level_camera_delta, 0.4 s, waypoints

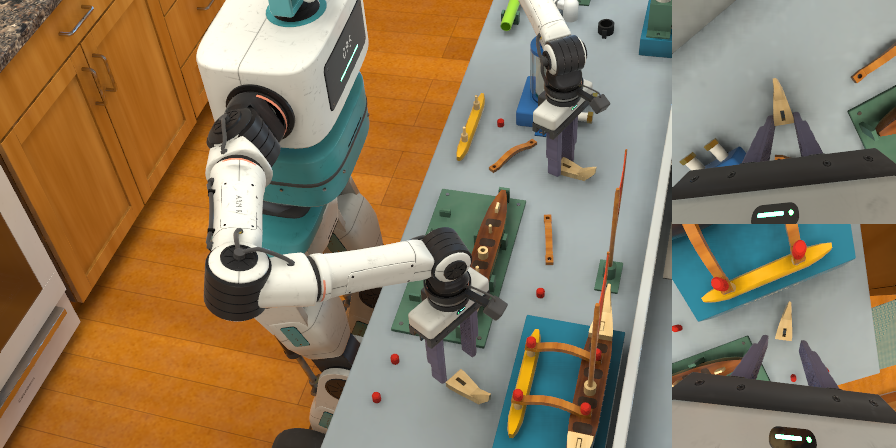R 12 1309 919, 0 100 0, -74 0 -67, 58. L 257 1353 1395, 0 100 0, -67 0 -74, 35. Base. Camera 1368, -10 72 69, 99 14 0

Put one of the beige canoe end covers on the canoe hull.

L493492490500486500465
